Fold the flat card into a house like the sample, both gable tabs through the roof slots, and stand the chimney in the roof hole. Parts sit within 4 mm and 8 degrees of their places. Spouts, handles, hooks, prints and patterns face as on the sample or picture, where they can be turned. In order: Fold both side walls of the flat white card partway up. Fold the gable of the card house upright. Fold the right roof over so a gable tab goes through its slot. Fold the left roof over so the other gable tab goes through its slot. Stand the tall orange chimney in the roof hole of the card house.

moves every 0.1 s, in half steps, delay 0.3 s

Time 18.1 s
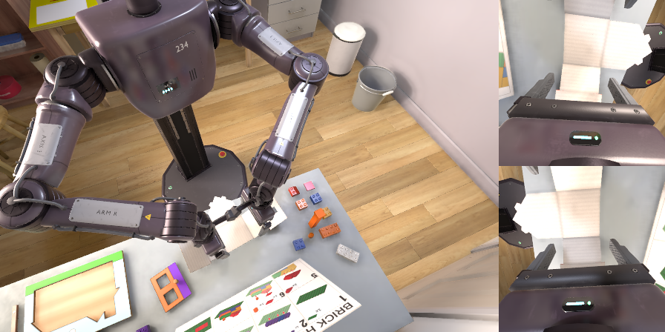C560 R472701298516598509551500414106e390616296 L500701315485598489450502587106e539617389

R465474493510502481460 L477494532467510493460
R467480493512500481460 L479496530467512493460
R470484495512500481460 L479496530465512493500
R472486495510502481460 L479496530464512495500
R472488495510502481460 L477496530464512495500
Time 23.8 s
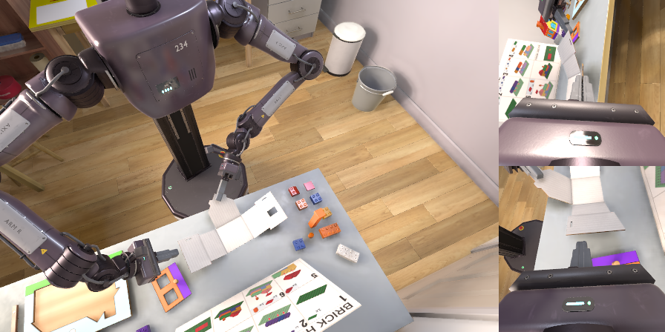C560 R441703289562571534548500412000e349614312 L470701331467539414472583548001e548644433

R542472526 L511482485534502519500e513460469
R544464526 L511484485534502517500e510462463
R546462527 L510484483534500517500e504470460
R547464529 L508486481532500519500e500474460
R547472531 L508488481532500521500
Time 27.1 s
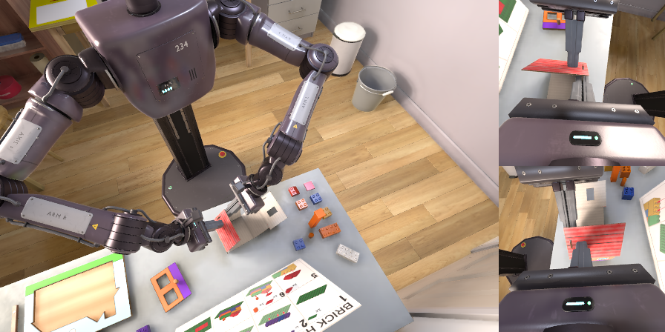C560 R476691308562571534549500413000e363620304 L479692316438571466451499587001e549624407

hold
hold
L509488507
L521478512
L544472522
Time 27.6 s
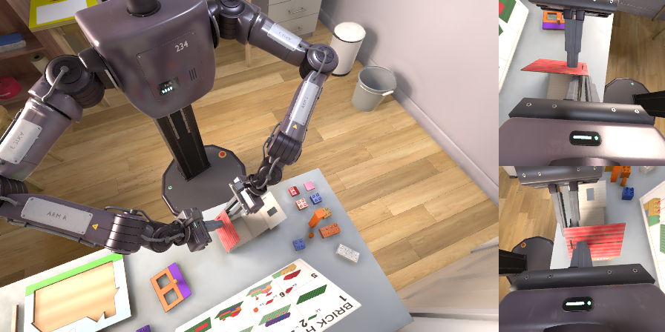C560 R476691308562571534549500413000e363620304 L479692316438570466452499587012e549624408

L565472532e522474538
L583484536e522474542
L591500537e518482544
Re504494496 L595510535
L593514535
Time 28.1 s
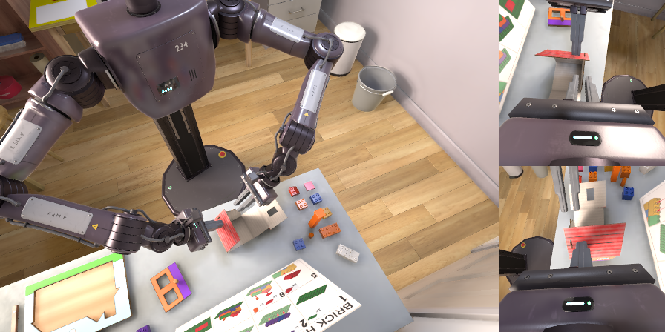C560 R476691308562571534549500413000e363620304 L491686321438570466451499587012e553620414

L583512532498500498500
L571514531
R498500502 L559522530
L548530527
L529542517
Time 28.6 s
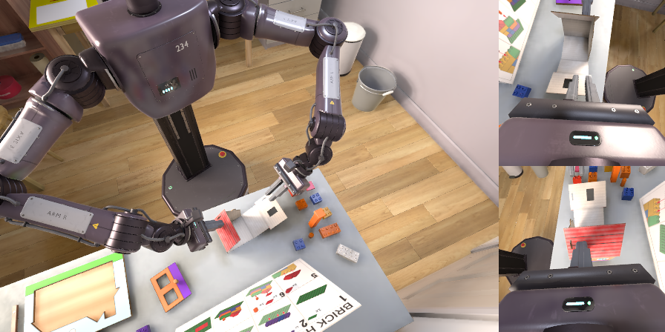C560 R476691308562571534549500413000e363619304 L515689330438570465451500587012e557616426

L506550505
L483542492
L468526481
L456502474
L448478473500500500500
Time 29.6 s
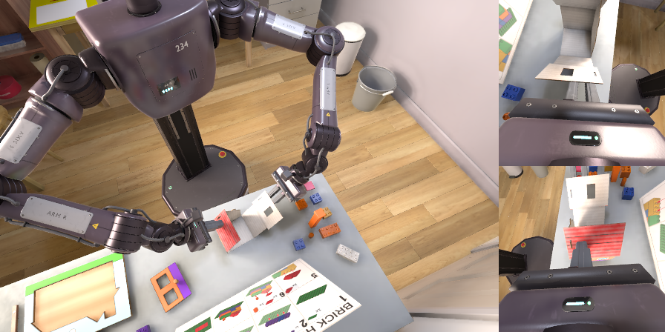C560 R476691308562571534549500413000e363619304 L511697326438571466451500587012e556620423

L448482473
L456492478
L465498485
L473502489
L481504492
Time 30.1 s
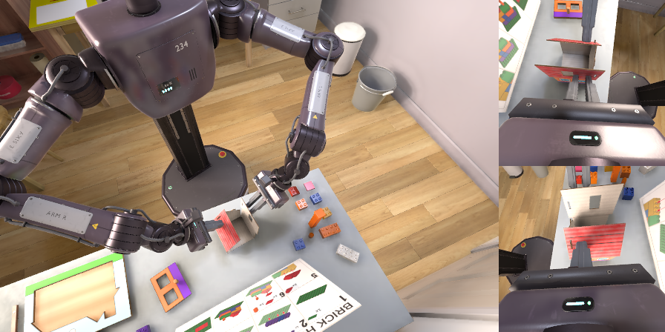C560 R476691308562571534549500413000e363619304 L496689318438571466452500588012e553620415

L486506495
R502500502 L490506495
L490506497
L492506497
hold
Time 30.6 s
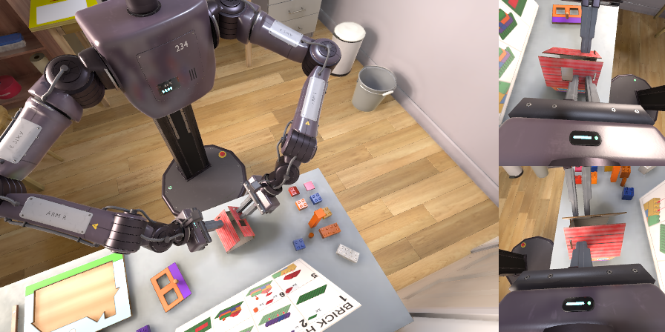C560 R476691308562571534549500413000e363619304 L490691315438571466452500587012e551622410

L498500500
R504500504
hold
R502500502500500500540 L500498502500500500540
R498494500500500500540 L505490507500496498540
R490486497500500500540 L517480512502490498540e511484513
R479472490500500500540 L536466518504480496540
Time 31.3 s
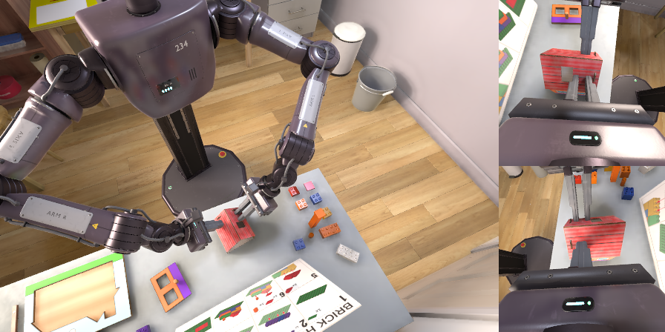C560 R476691308562571534549500413000e363619304 L489692314438571466452500588012e550623409

R473464483500500500540 L548456523507474495540
R474460475500500500540 L548462521507474495527
R479460470500500500540 L543476514507474495500
R483462466500500500540 L539484508507470495500
R485464466500500500540 L540486506507468495500
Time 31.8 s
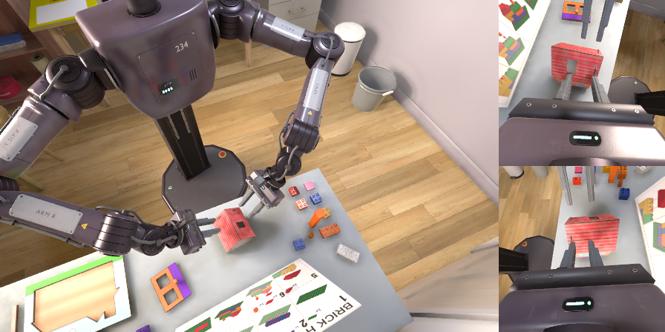C560 R472687305562571535549500413031e360616305 L496685317445574460440499580043e554618416

R488470475500500500536 L544486506505466494500
R491482487 L549486509502466496500
R496490496 L551488509502466496500
R500496500 L552488507502464496500
L552486505500464496500
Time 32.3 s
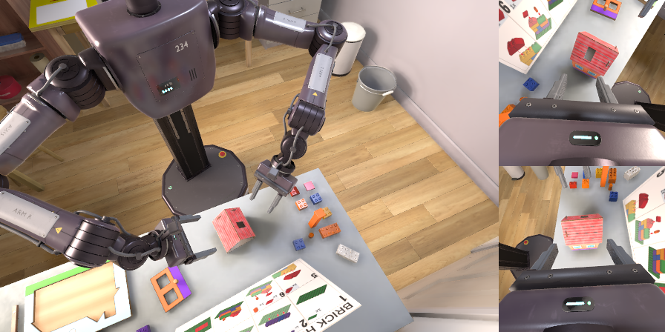C560 R467677296562571534548500413103e357613306 L508680319462579451419498559056e557616424

L552486507500466498500e504488518
L552486507498466498500
L552486507496464498500
L549486509496464498500
L551488509496466498500
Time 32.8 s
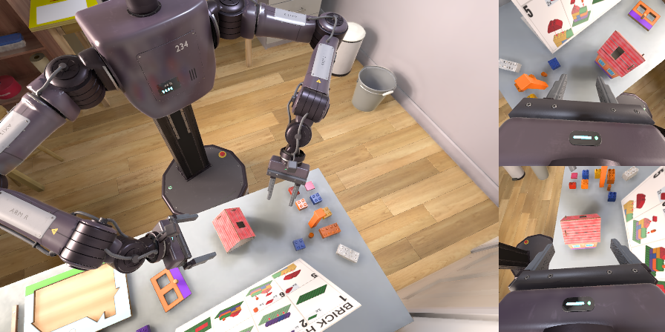C560 R467676295562571535549500413110e357612306 L522677321483580443404500529056e558614431

L550488507494466499500
L550488507492466499500
L542490506492466499500
L534492503490466499500
L536500499490470499500
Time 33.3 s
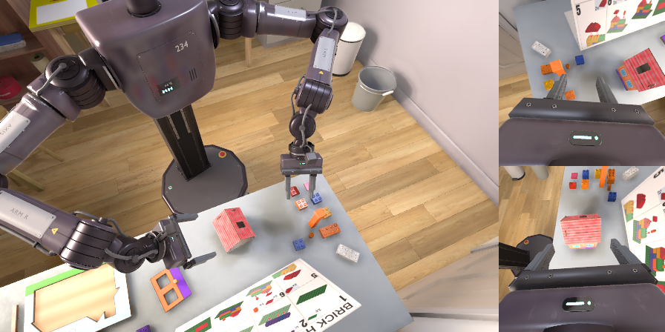C560 R467676295562571535549500413110e357612306 L536673322504578437400502495056e558613436

L538510498492474499500
L527518495494480499500e501508492
L511520493494486499500e499506488
L502512496
hold
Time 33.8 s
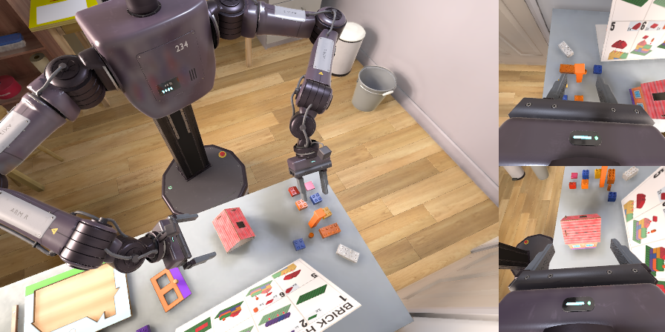C560 R467676295562571534548500413110e357612306 L548673322524573436406501466056e558615438

hold
hold
L500500502
L500504498
L503510492
L506516484
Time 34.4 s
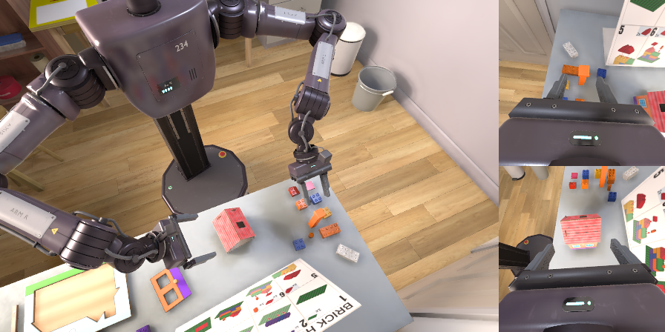C560 R467676295562571534549500413110e357612306 L549676321528571435408500460056e558616437

L506522478
L506524475
L508524475
L506522478
L504518484
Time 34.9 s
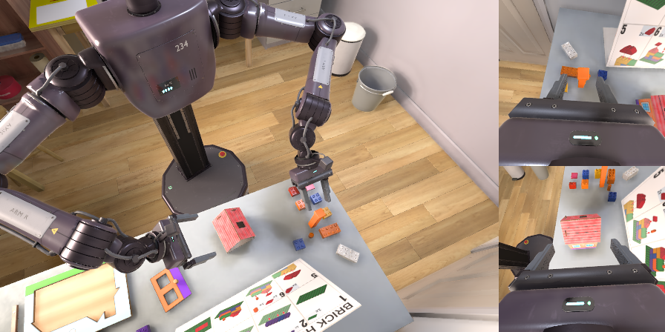C560 R467676295562571534548500413110e357612306 L550680317528571435408500460056e558618433

L503512490
L502504496498498500500
hold
L500498504500500500500
hold
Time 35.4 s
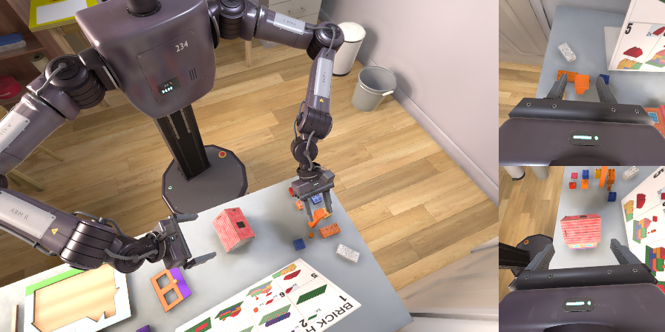C560 R467676295562571535549500413110e357612306 L552686311528571436408500460056e556621428

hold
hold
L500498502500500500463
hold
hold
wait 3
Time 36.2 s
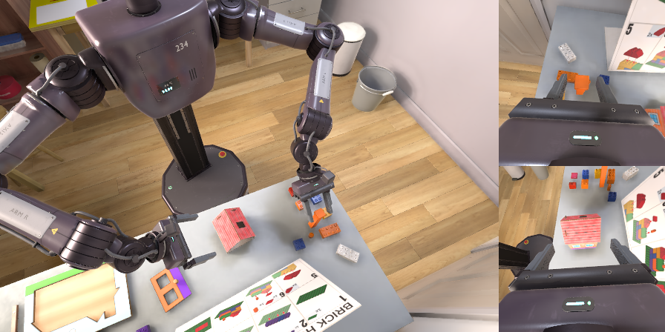C560 R467676295562571534548500413110e357612306 L552686311528571435409500460052e556621428

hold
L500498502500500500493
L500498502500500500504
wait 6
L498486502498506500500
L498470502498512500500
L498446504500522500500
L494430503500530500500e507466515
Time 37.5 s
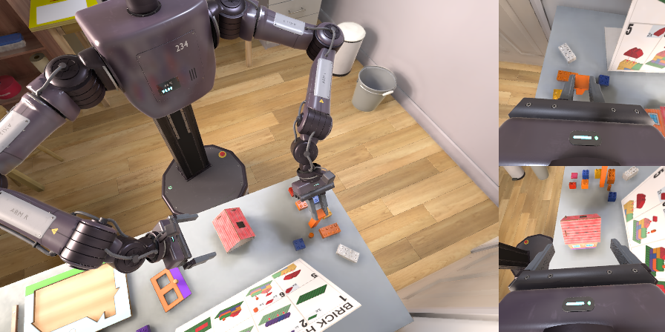C560 R467676295562571535549500413110e357612306 L552686311528571436409500460025e556621428

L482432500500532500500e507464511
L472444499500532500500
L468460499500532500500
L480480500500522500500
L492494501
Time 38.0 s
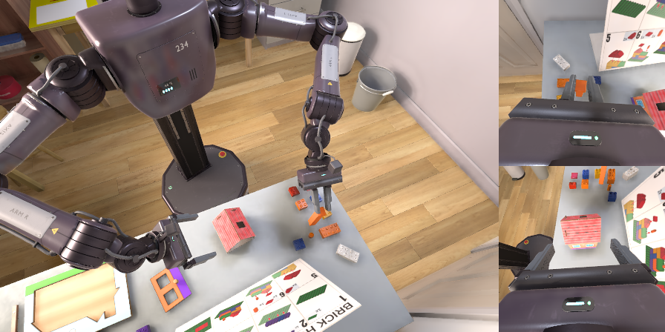C560 R467676295562571535549500413110e357612306 L550672311514571430402500481019e558614433

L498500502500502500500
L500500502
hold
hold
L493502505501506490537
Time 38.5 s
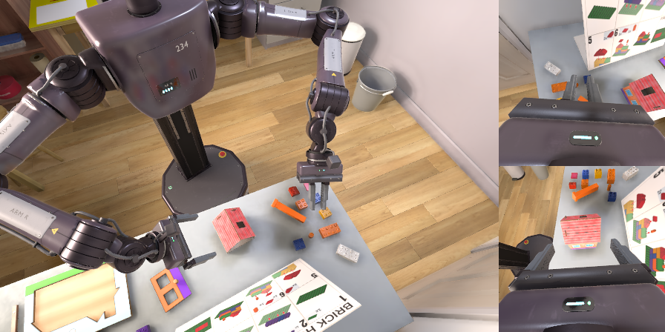C560 R467676295562571535549500413110e357612306 L545667311502571429400500497019e558612434

L487508511504512480500
L483514514507518473500
L478518518509522465500
L474520522512528459500
L470524523515532453500
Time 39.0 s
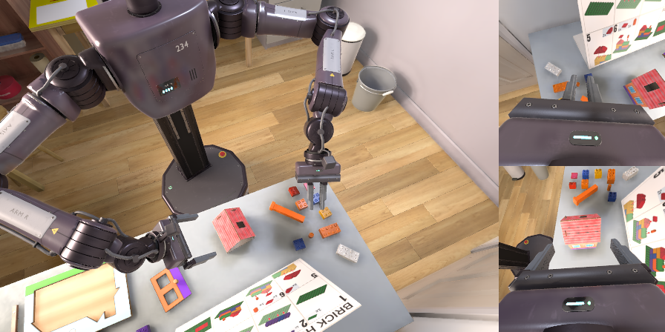C560 R467676295562571535549500413110e357612306 L544668311504571430400508502020e558612433

L469526525517534451500
L469526525519534454500e495486465
L470526523521534454500e494486457
L470526523522534456500e492490453
L469526525524534458500e489486449
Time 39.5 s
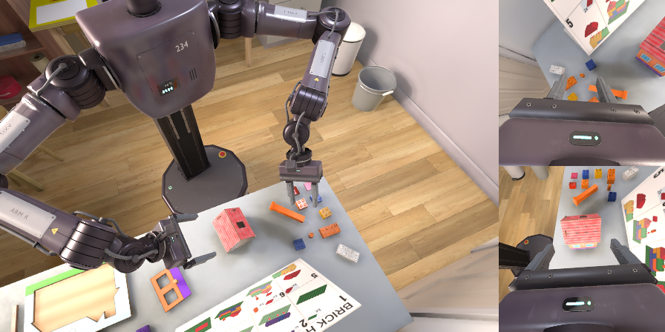C560 R467676295562571534549500413110e357612306 L537674317516576437415544531056e558610429

L471526525524536458500
L471526525526536458500
L469526525528536459500
L470526523528536461500
L470526523530536463500
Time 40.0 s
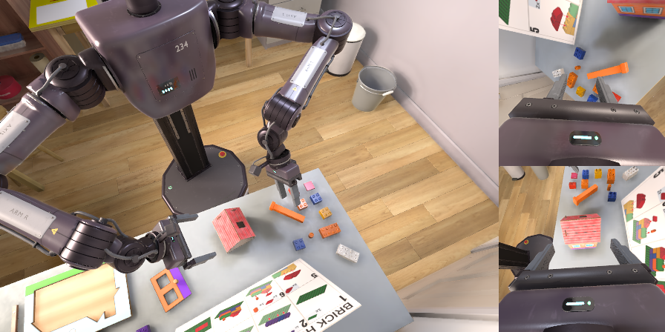C560 R467676295562571535549500413110e357612306 L529682323529579446455561565056e556606417

L469526525532536463500e457480424
L467526525534536465500e442456414
L469524525535536467500e428444413
L471524525537534467500e416444417
L476522524533532471500e420462432
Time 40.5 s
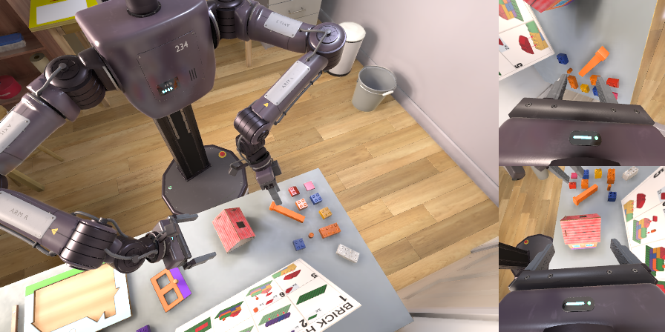C560 R467676295562571535549500413110e357612306 L520690329541580456505547588056e547604399

L478520520528528477500e431478449
L482516516524520484500e441484462
L487510513517514488500e460490476
L493504509511508493500
hold
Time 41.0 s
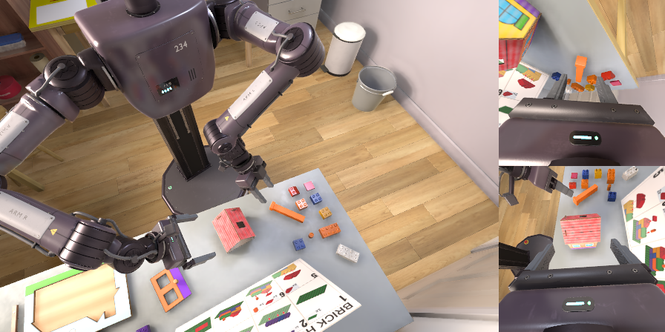C560 R467676295562571535549500413110e357612306 L513696335552578466543510590056e526592378

L500500502
hold
hold
hold
L502506496502498504490
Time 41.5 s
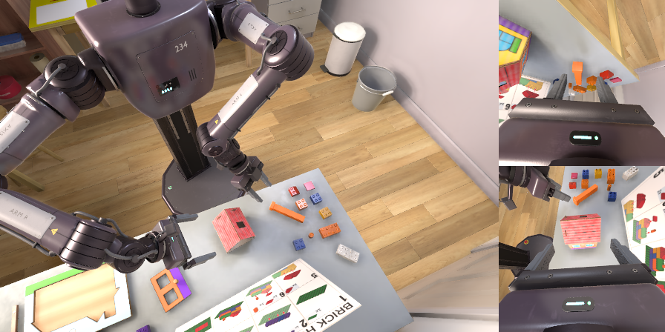C560 R467676295562571535549500413110e357612306 L511698336554578470549500587056e521591375

L509516489503496508500
L516526481505492513500
L518534478506490517500
L516530481505494513500
L513526489504498504500
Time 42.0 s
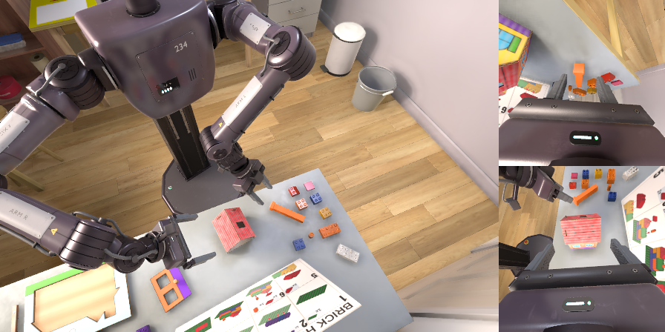C560 R467676295562571534548500413110e357612306 L512701334552581472547500588054e522591376

L513522495
L512522497e508524503
L512520497e512528505
L510516497e512528505
L506508499e504516500
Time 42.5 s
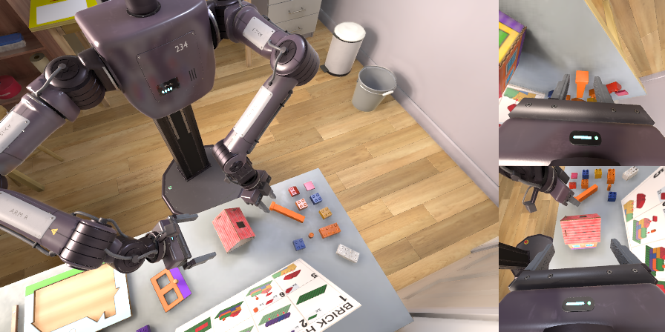C560 R467676295562571535549500413110e357612306 L517709330547585478543499590046e525597377

hold
hold
hold
hold
L500500502498500500474
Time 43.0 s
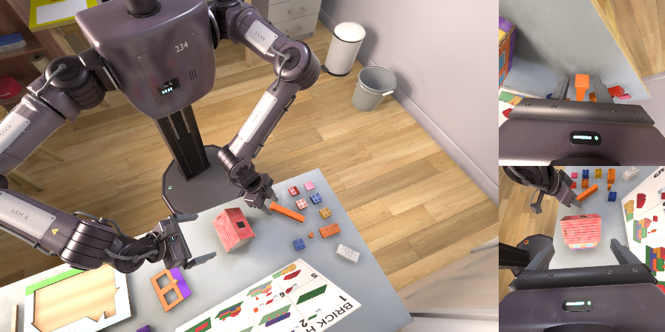C560 R467676295562571535549500413110e357613306 L518712329547585478543499590046e527601378

hold
hold
hold
hold
hold
hold
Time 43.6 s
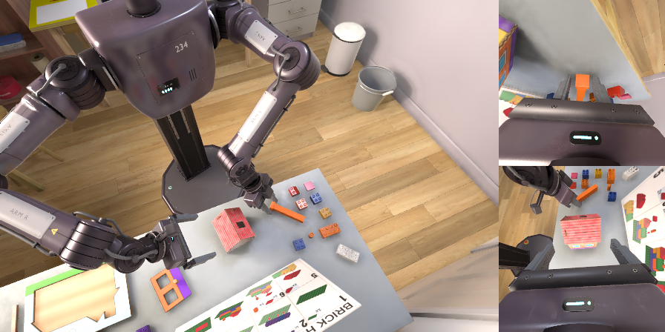C560 R467676295562571535549500413110e357612306 L518712329547585477543500590033e527601378

L502498504500500502493
L502498504500500502504
hold
hold
hold
hold
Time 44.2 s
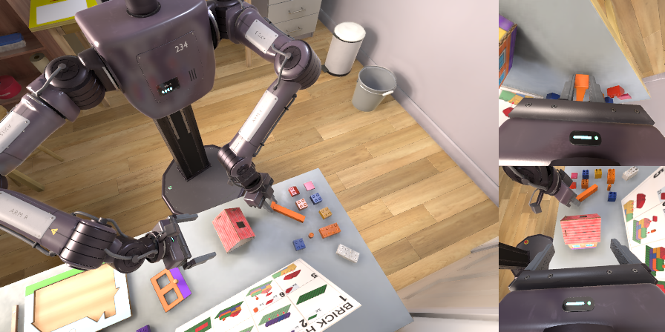C560 R467676295562571535549500413110e357612306 L518712329547585477543500590025e528601378

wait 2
L500488502500498502500
L500472502499498506500
L502448502497498510500
L500430502495496514500
L496432500494494518500
L492442497494494522500
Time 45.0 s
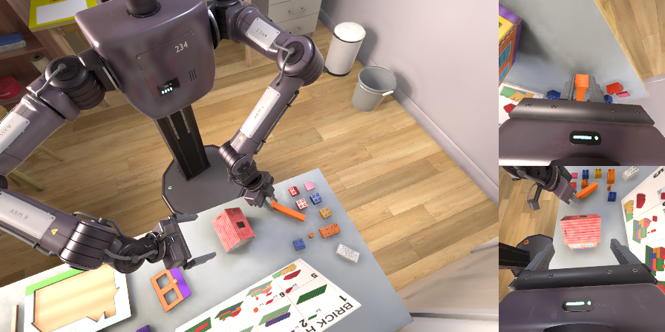C560 R467676295562571535549500413110e357612306 L518708329544587477542502590025e529599379

L488452495493494527500
L489456493493492531500
L489456491495490534500
L485454492495490534500e528486545
L483452490495490534500e524492541
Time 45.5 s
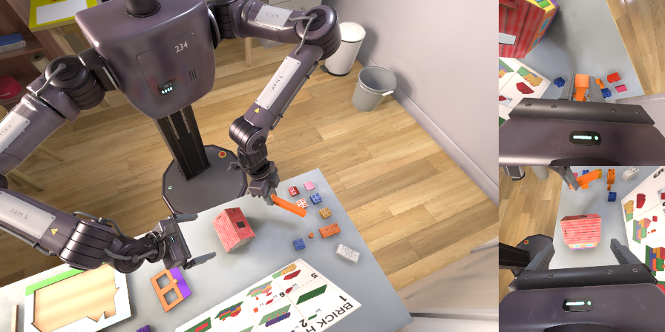C560 R467676295562571535549500413110e357612306 L516691328527593474535516592025e540589391

L483450488497490534500e522498538
L485454490499492534500
L485454490499492534500
L483456490501490534500
L483458490501490534500
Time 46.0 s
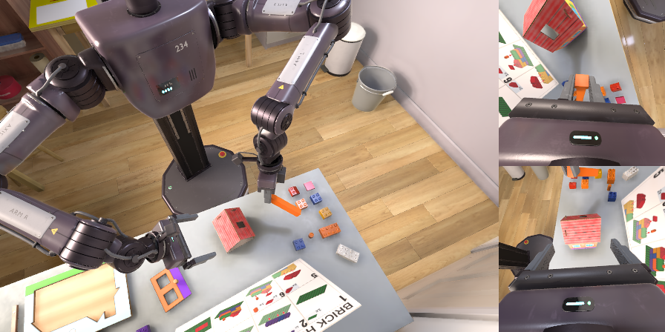C560 R467676295562571535549500413110e357612306 L512679324499596472519528594025e548587404

L483458490501490534500
L485458489503490534500
L485460490505492533500
L483464490505492533500
L483466488507492535500
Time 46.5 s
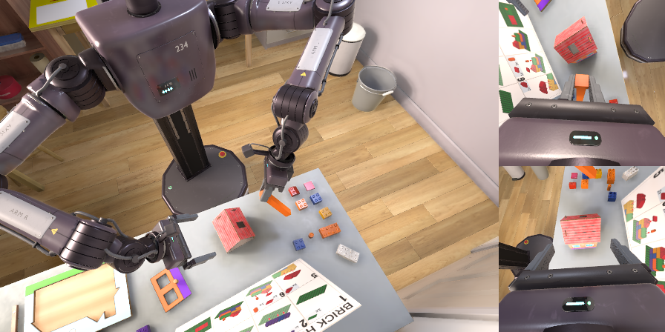C560 R467676295562571535549500413110e357612306 L508667321471591471500531595025e552589411

L483468490507494535500
L483472490507494533500
L481474488509494533500
L475474484511494533500
L470476479511494533500
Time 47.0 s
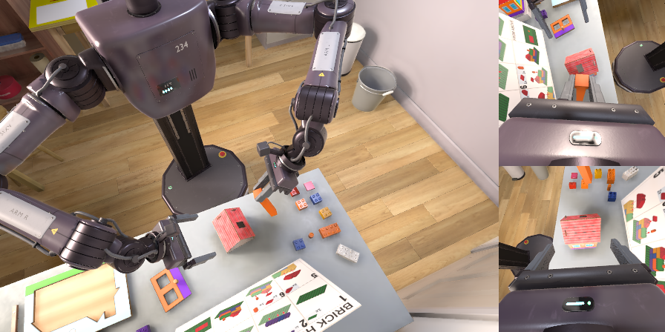C560 R467676295562571535549500413110e357612306 L503657317445579473485522596025e553594412

L464486474511496533500
L463496472511498531500
L470510477506498521500
L479520486503498510500
L488522495501498506500
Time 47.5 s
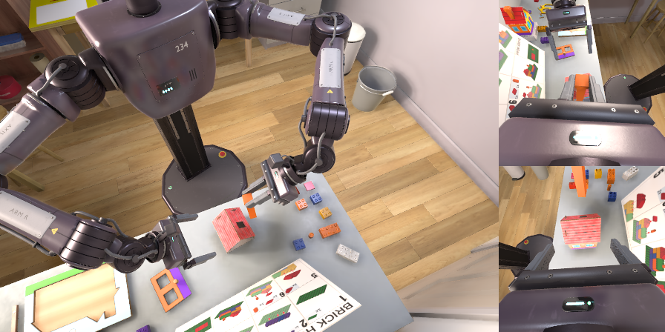C560 R467676295562571534548500413110e357612306 L495652311424560478476505597025e551601406

L494520499
L500512502
hold
hold
L500500504
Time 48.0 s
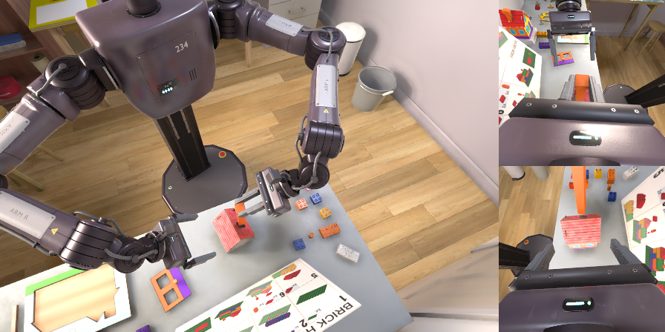C560 R467676295562571534549500413110e357612306 L491657307419554478474500597025e549607401

hold
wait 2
L502504500
L504510498500502500500
L502512500
L500508500500500500500
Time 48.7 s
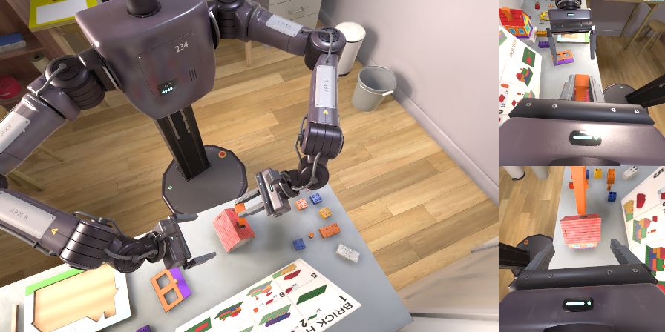C560 R467676295562571535549500413110e357612306 L491658307419554478474500597025e549607401

L500504500500496500500
L500502500500490500500e505504509
L496504502500482500500
L494506501500474500500
L494506501500472500500
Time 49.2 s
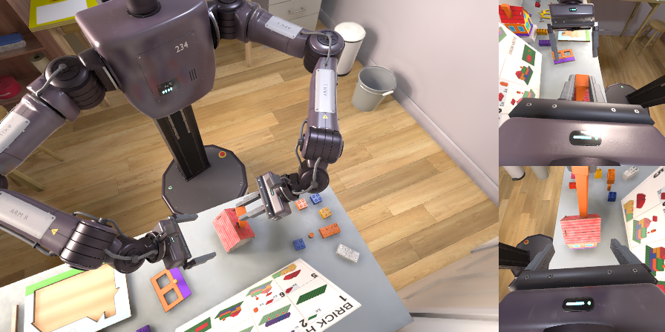C560 R467676295562571535549500413110e357612306 L491661306419555477473500596025e548608400

L494506501498476500500
L496512502498486502500
L500522502
L502534502500500500500
L502546504
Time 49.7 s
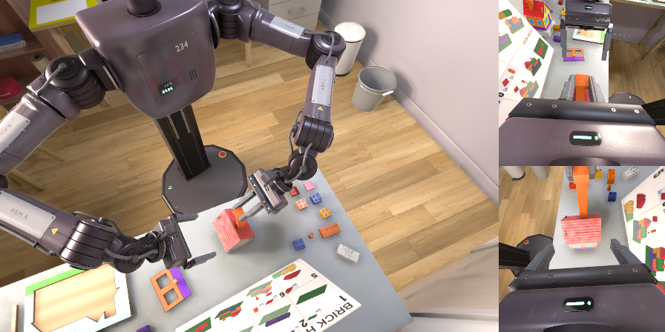C560 R467676295562571534549500413110e357612306 L490663306426555460453500588025e552614409

L502554504
L500556504
L500550504
L500540504
L502528502
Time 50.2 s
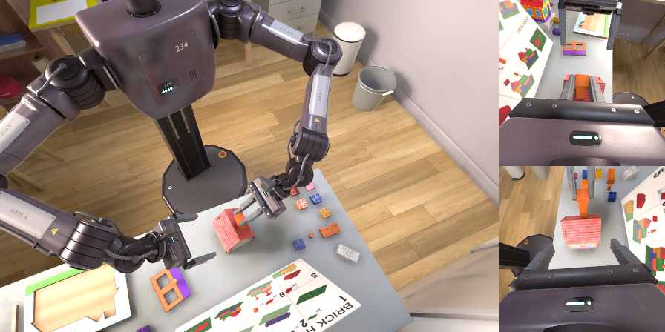C560 R467676295562571535549500413110e357612306 L490675306426554460452500588025e551620409

L500518502
L500508502
L500502504
L502500504
hold
